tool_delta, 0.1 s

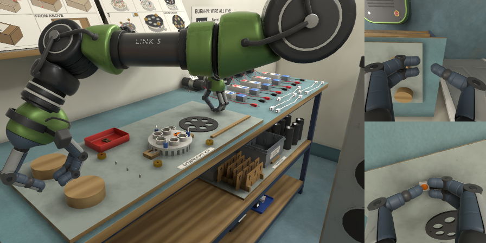R 137 410 1131, 2 100 -2, 66 -3 -75, 8, tips 0 -13 128, 12 12 131, -12 13 131. L -226 290 415, 0 100 0, -71 0 -71, 18, tips 0 18 130, 12 -17 130, -12 -17 131. Base. Camera 425, 0 38 93, 100 0 0

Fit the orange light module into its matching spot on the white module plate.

R500501485500500500492t500505497i500494497m500494497 L500500500500500500499t500500499i500500500m500500500 B500500500
